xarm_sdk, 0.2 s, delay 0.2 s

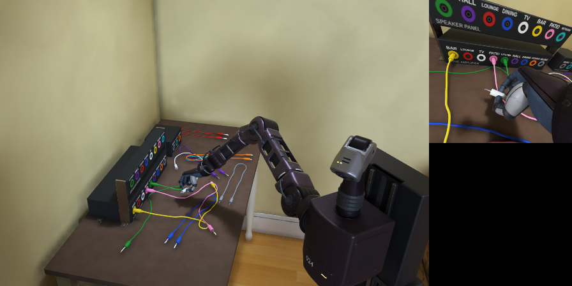R 230 -686 67, 40 18 -90, 39 -92 -1, 2, tips 14 28 91, 15 47 92, 5 38 53, -8 36 47, -18 35 43. Base. Camera 738 601 1054, -39 -78 -48, -90 44 1
arm.set_servo_cartesian([229.6, -685.7, 67.0, -179.6, -26.1, 22.7])
arm.set_gripper_position(20)
arm.move_thumb(14.1, 28.0, 90.5)
arm.move_index(15.4, 47.1, 91.9)
arm.move_middle(5.2, 37.8, 53.0)
arm.move_ring(-8.5, 35.8, 47.1)
arm.move_little(-18.4, 35.0, 42.7)
base.move(0.0, 0.0, 0.0)

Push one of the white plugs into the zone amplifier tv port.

arm.set_servo_cartesian([254.3, -691.0, 67.3, -179.8, -26.2, 5.4])
arm.set_gripper_position(0)
arm.move_thumb(16.1, 33.0, 88.5)
arm.move_index(16.4, 42.1, 89.9)
arm.move_ring(-8.6, 35.1, 47.7)
arm.move_little(-18.2, 35.1, 42.6)
base.move(0.2, 0.1, 0.0)
